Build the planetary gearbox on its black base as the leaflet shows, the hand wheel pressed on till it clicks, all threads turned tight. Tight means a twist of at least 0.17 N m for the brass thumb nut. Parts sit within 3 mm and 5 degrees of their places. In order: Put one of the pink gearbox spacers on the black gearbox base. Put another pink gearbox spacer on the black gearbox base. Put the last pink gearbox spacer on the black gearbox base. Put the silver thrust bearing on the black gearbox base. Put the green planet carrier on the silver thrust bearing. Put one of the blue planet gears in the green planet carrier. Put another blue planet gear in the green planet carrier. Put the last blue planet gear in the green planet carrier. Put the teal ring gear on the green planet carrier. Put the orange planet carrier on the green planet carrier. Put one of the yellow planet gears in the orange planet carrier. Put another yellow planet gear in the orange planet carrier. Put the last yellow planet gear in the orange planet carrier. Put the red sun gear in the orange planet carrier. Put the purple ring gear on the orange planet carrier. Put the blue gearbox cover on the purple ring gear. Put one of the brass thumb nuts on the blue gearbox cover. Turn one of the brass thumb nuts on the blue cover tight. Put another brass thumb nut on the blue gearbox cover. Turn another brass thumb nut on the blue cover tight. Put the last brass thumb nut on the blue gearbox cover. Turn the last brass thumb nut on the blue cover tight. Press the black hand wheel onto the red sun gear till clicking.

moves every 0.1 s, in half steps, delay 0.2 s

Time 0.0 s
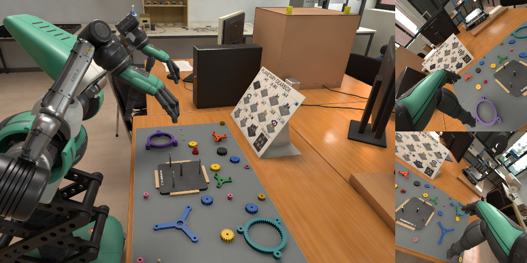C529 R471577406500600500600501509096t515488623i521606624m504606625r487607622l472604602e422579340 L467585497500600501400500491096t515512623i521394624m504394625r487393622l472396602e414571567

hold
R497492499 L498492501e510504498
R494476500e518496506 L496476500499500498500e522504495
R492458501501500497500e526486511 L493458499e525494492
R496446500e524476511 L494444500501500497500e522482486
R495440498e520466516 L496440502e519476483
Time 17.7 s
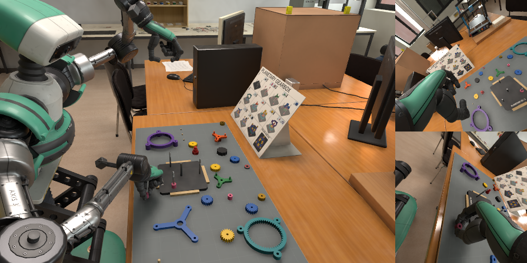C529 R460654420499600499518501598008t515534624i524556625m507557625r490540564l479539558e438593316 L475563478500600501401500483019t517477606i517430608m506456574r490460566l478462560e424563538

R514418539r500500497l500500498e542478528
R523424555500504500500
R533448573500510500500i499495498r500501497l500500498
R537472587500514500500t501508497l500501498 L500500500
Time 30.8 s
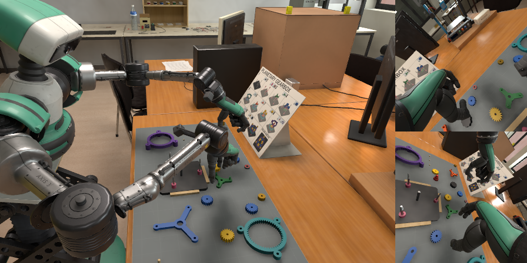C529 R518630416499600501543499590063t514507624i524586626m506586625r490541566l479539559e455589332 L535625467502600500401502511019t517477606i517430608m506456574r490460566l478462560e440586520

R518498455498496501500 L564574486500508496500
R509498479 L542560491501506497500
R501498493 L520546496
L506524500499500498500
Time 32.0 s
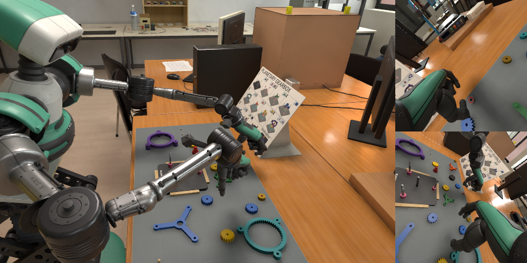C529 R523630404499600499540501592063t514507624i524586626m506586625r490540566l479539559e452588328 L551645464504600500402504518019t517477606i517430608m506456574r490460566l478461560e447593500

L498540505
L499538503
L500534500
L500532500
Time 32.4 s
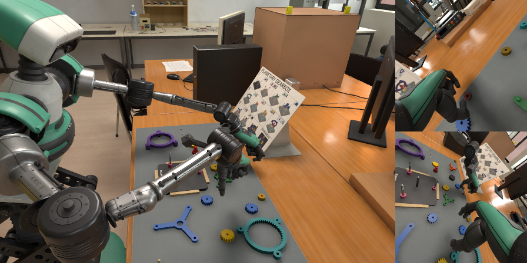C529 R523630404499600499540501592063t514507624i524586626m506586625r490540566l479539559e452588328 L550654465504600501402503519019t517477606i517430608m506456574r490460566l478461560e446597500

L497528499
L500514500
hold
hold
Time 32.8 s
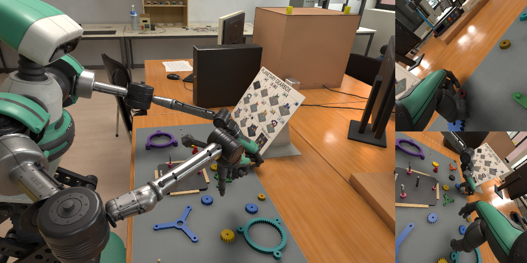C529 R523630404499600499540501592063t514507624i524586626m506586625r490540566l479539559e452588328 L550660465504600501402504519019t517477606i517430608m506456574r490460566l478461560e446600497

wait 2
L498500501t500498500i500503500
L500502500t501495500i501505500
Li501505500
Li501505500
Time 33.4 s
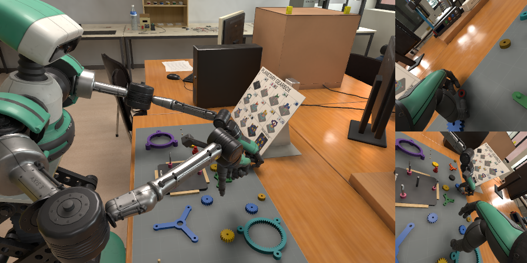C529 R523630404499600499540501592063t514507624i524586626m506586625r490540566l479539559e452588328 L551661465504600501402504519018t517476606i517430608m506456574r490460566l478461560e446600497

Li500505500
Lt500498500i500505500
Lt500497500i500505500
Lt500501500i500501500
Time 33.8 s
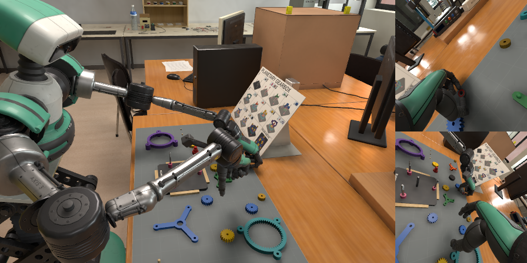C529 R523630404499600499540501592063t514507624i524586626m506586625r490540566l479539559e452588328 L551661465504600501402504519010t517472606i518437608m506456574r490460566l478461560e446600497

Lt500499499i500503498m500500499r500500498l501500499
L498500501t501497498i501504497m500500497r500500497l501500497
Lt501495499i501504498r500500497
Lm500500497r500500497l501500497
Lm500500497r500500497
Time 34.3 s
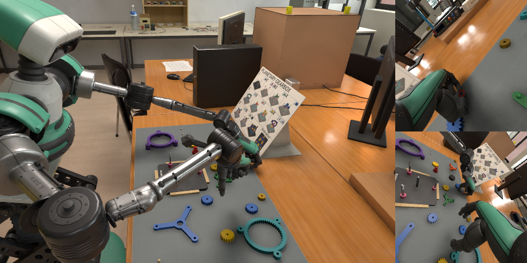C529 R523630404499600499540501592063t514507624i524586626m506586625r490540566l479539559e452588328 L551661465504600501402504519008t518471606i518439607m506456573r490460565l479461559e446600497

L500498500m500500497r500500497l500500498
L500492500t499498498m500500497r500500497l500500498e503492507
L500482500
L500470500m500500497r500499498l500499498
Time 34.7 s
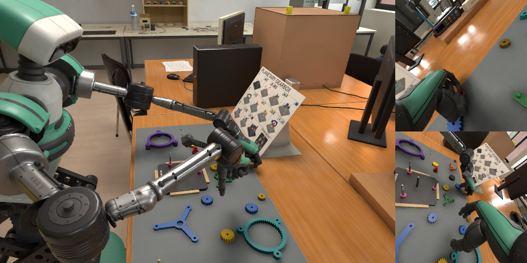C529 R523630404499600499540501592063t514507624i524586626m506586625r490540566l479539559e452588328 L550661465504600501402504519007t518470607i518439608m506456569r490460561l479460555e446600497

L495460498
L471452493502502499500
L444446487502504499500t500498499m500499499r499499499l500499499
L421450481500506500500
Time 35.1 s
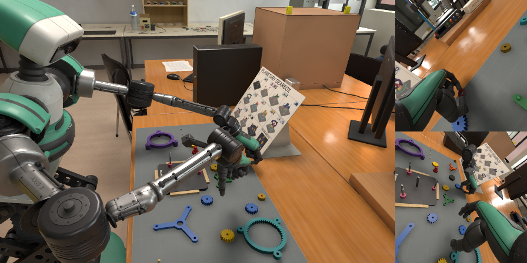C529 R523630404499600499540501592063t514507624i524586626m506586625r490540566l479539559e452588328 L550656465504600501402504519007t518469606i518438608m506456565r490459559l479460553e446597500

L406454477500508500500e467490581
L398460474501508502500e465488571
L396462475499508503500e467488560
L395470473499510503500
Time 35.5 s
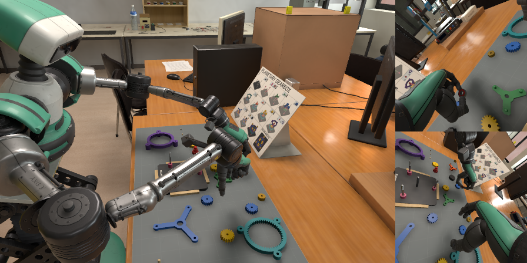C529 R523630404499600499540501592063t514507624i524586626m506586625r490540566l479539559e452588328 L536645461505600501403505523008t518469606i518438608m506455564r490459558l478459552e440596517

L393478473499510503500
L392490472501510502500
L393496473501508502500
L398500474499508503500e475500528
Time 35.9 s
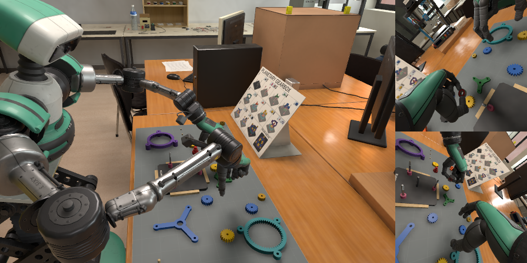C529 R523630404499600499540501592063t514507624i524586626m506586625r490540566l479539559e452588328 L514639456505600500404505529008t518469607i518438608m506455564r490459558l478459552e433595528

R500498500 L407504476499508503500e479500522
L437516483501506502500e486506513
L467526490
L490520496
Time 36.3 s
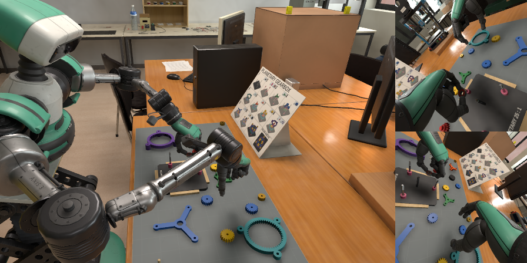C529 R523630404499600499540501592063t514507624i524586626m506586625r490540566l479539559e452588328 L493639450505600500406505534008t518469607i518438608m506455564r490459558l478459552e427595535

hold
hold
L500500500
hold
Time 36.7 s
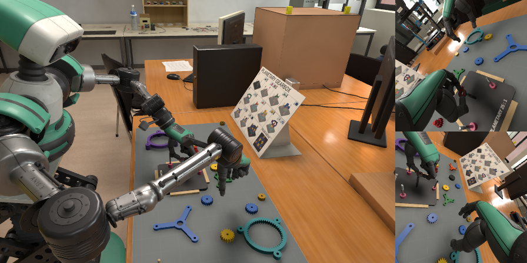C529 R523630404499600499540501592063t514507624i524586626m506586625r490540566l479539559e452588328 L489642449504600500406504535008t518469607i518438608m506455564r490459558l478459552e426597535

hold
L499502498500500504500
L497504497499500507500
L496504495499500507500
L496504495499500507500
